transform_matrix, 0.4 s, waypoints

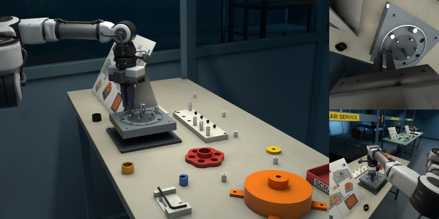R 609 179 98, 0 -1 -100, 57 -82 1, 11. Base. Camera 266 -966 490, 36 87 -33, 92 -39 -3
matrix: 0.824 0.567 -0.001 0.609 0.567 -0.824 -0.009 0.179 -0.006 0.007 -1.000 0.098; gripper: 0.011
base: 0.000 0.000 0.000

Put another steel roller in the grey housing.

matrix: 0.819 0.574 -0.005 0.609 0.574 -0.819 0.003 0.179 -0.002 -0.005 -1.000 0.091; gripper: 0.007
